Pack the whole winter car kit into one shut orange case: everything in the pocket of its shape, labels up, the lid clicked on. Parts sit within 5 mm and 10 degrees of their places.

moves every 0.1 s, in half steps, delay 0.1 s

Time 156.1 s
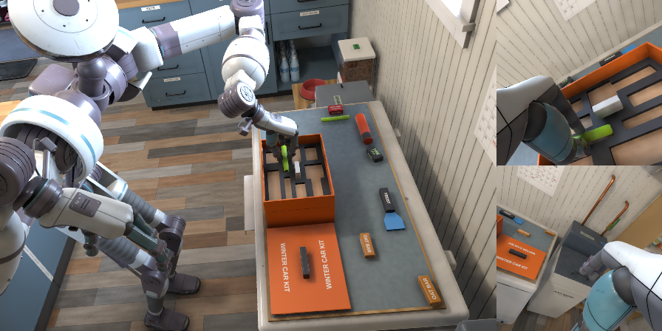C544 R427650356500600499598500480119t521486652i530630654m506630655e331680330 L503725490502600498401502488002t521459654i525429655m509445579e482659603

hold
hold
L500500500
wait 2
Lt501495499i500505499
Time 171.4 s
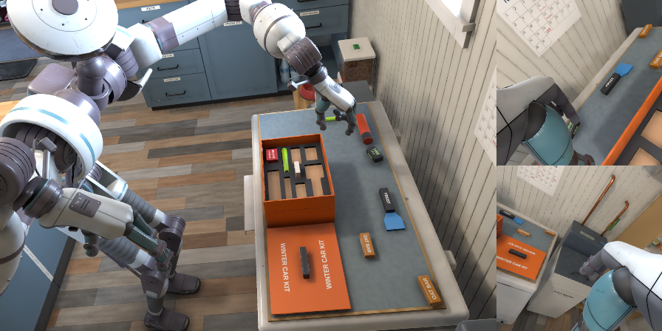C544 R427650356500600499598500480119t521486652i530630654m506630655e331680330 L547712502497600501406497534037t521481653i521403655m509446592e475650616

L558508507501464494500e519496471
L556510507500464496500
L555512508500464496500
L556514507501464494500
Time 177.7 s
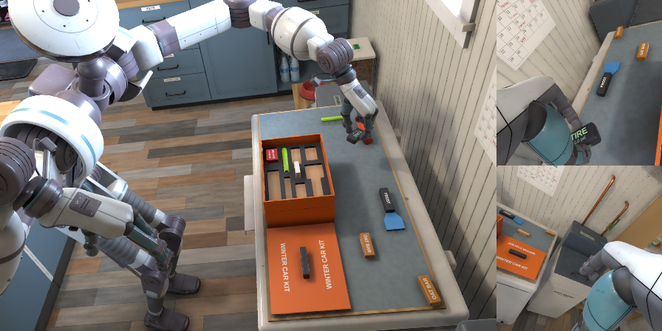C544 R427651356500600499598500480119t521486652i530630654m506630655e332680330 L560720503494600502432494573015t521466653i523417654m509444578e477655612

L480484496501538503500
L478488495503538503500
L479490493503536503500
L481488494503536503500
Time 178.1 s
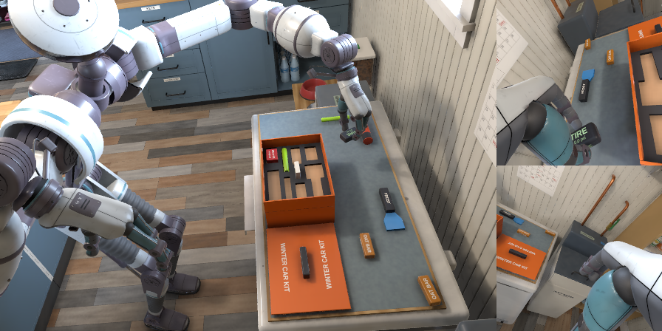C544 R427650356500600499598500480119t521486652i530630654m506630655e331680330 L555717502494600506454492588015t521466653i523417654m509444578e478656611

L480488496503538503500
L477488497503538503500e509500484
L478488495503536503500e510498482
L478488495503536503500e510500482
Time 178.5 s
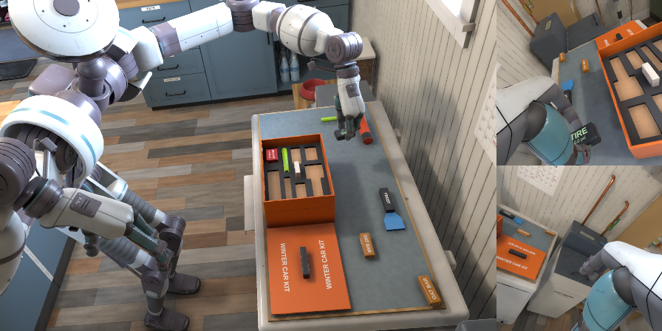C544 R427650356500600499598500480119t521486652i530630654m506630655e331680330 L551714501495599509480490597015t521466653i523417654m509444578e480657608

L478490495503538503500e510502481
L480488496503538503500
L481486494504536502500
L478488495504536502500
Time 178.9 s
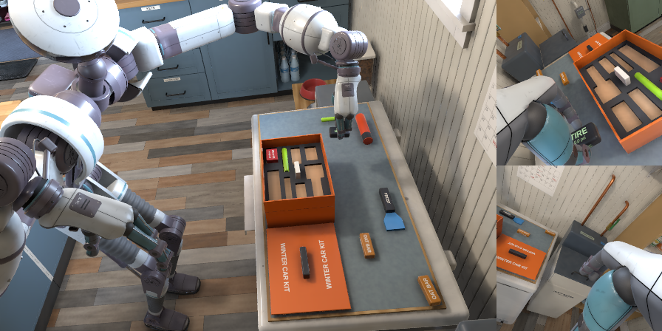C544 R427650356500600499598500480119t521486652i530630654m506630655e332680330 L547712500497599513507488599015t521466653i523417654m509444578e482657604

L478488495504536502500
L480488496504538502500e510492476
L479488493504538502500
L478488495504536500500
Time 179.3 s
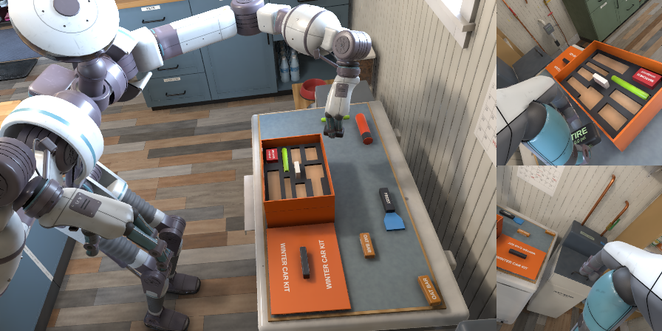C544 R427650356500600499598500480119t521486652i530630654m506630655e331680330 L542709500500599515534485593015t521466653i523417654m509444578e484656599

L478490495504536500500
L478488495504536500500
L478488495504538502500e507490479
L477490497504538502500
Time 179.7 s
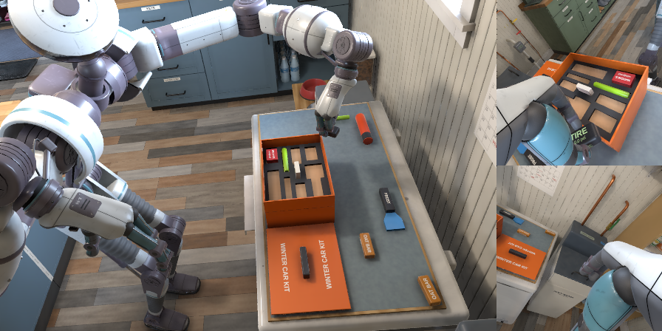C544 R427650356500600499598500480119t521486652i530630654m506630655e331680330 L538707499505598517558483580015t521466653i523417654m509444578e486656595

L477492497503536499500
L478494495503536499500
L479492498503536499500
L478494495504538500500e505490483
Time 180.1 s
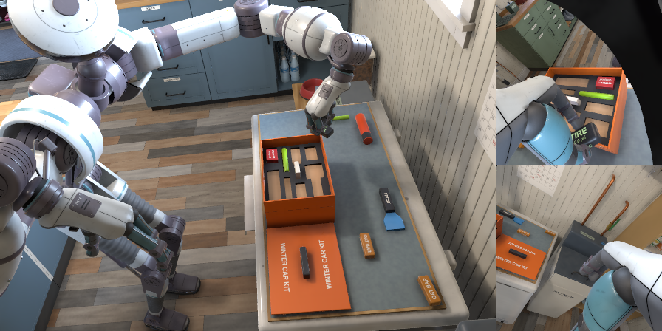C544 R427650356500600499598500480119t521486652i530630654m506630655e331680330 L533705498511598516577481561015t521466653i523417654m509444578e487655591

L478496495505538498500e505488483
L478500495503536497500e504494486
L479502498503534499500e502498490
L479506498503534499500e506500485
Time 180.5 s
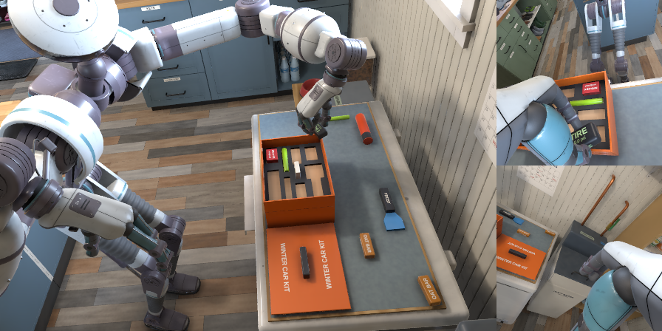C544 R427650356500600499598500480119t521486652i530630654m506630655e331680330 L529705497517597515590478538015t521466653i523417654m509444578e488654588

L480510496503534499500e506502487
L480514496501532498500e505504489
L482520497501532498500e501506494
L483536499503528499500e501514494
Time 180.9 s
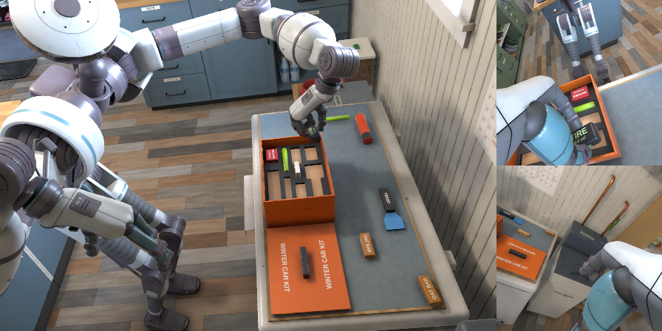C544 R427650356500600499598500480119t521486652i530630654m506630655e332680330 L525708496522597511596476514015t521466653i523417654m509444578e489654587

L486548498501522498500e502520496
L492550499500512500500e503522499
L497542501500506500500e500518500
L500522500
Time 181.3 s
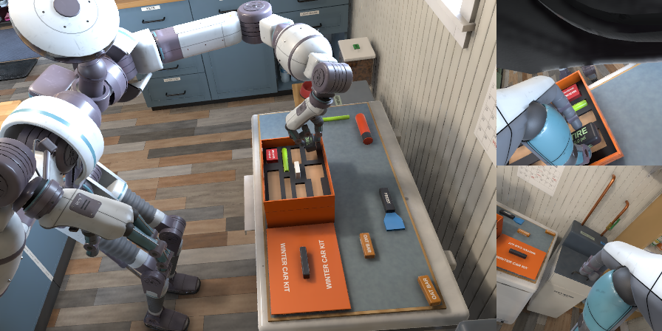C544 R427651356500600500598500480119t521486652i530630654m506630655e332680330 L523718496524597509597476503015t521466653i523417654m509444578e489659586

L500506500500500500500
hold
hold
hold
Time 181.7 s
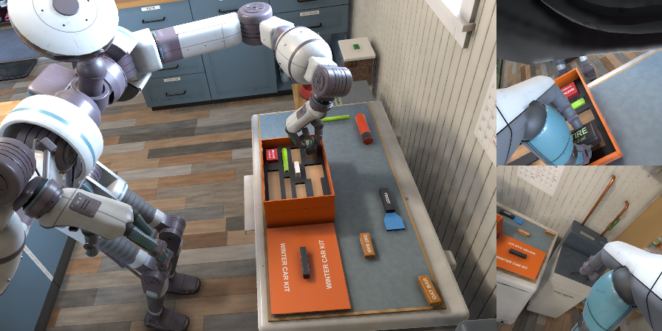C544 R427650356500600499598500480119t521486652i530630654m506630655e331680330 L523719496524597509597476503015t521466653i523417654m509444578e489659586

hold
L498512499498500499500
L499522497
L501522498498502499500
L503512499
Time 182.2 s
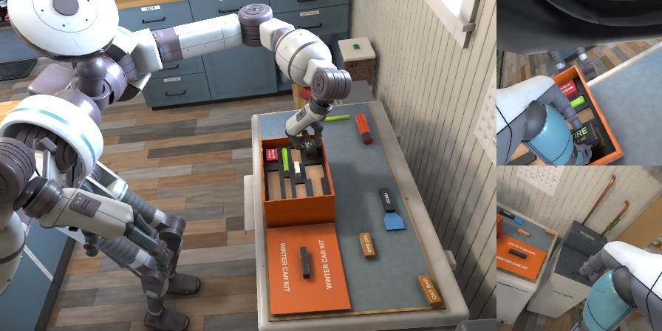C544 R427650356500600499598500480119t521486652i530630654m506630655e331680330 L523723495524597508597476503015t521466653i523417654m509444578e489661586

L497506497
L494502493
L495500496496500500500
L499500502491500501500
